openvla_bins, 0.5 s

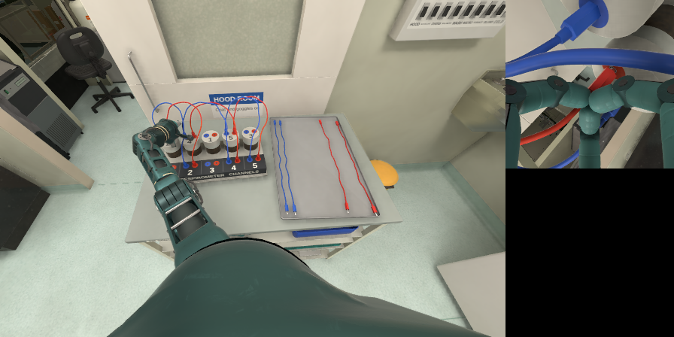R -365 -159 833, -28 -14 95, -69 72 -9, 2, tips 0 -8 137, 8 4 132, -9 5 137. Base. Head -8 54. Camera 1571, 0 -58 -81

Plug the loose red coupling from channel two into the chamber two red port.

128 126 123 128 128 128 0 128 128 128 128 128 128 128 128 128 128 128 128 128 128
